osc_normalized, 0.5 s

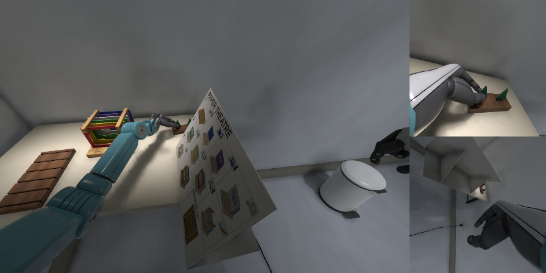R 454 -344 1013, 28 -16 -95, 47 88 0, 14, tips 15 26 124, 15 67 126, 6 43 74. L 765 234 824, 45 -72 -53, -83 -55 4, 0, tips 15 -40 125, 16 -56 125, 6 -43 74. Base. Camera 195 12 1268, 75 11 -66, 14 -99 0

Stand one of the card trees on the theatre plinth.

[0.000, 0.000, 0.000, 0.000, 0.000, 0.000, 0.70, 0.000, 0.000, 0.000, 0.000, 0.000, 0.000, 0.000, 0.000, 0.000, -0.207, 0.040, 0.184, -0.026, -0.018, -0.014, 1.00, 0.009, -0.028, -0.016, 0.007, 0.028, -0.012, 0.007, 0.000, -0.019, 0.000, 0.000, 0.000]
